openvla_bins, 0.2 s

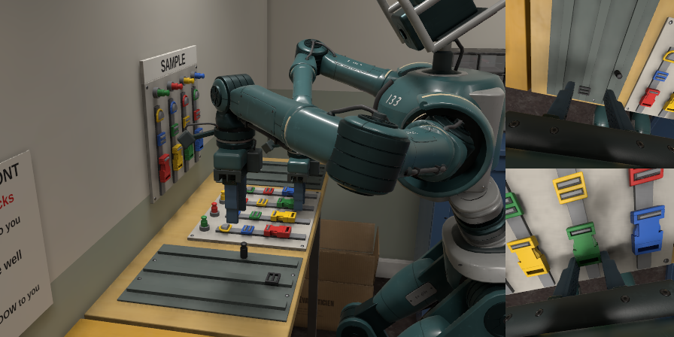R 114 83 1256, 1 95 32, 22 -32 92, 33. L -29 74 914, 1 95 32, 21 -31 92, 46. Base. Camera 503, -1 -95 -32

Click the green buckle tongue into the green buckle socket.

127 128 128 130 128 128 108 128 128 128 128 128 128 108 128 128 128
